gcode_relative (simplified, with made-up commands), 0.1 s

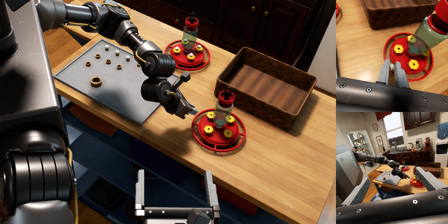R 301 -305 1377, 30 95 -7, 95 -30 -1, 110. L 579 172 971, 70 8 -71, 12 -99 0, 14. Camera 117 -651 1985, 28 61 -74, 94 -33 7

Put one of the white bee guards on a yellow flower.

T2 G91 G1 X4.0 Y-16.4 Z-0.6 A0.0 B0.1 C-0.4 S0.0
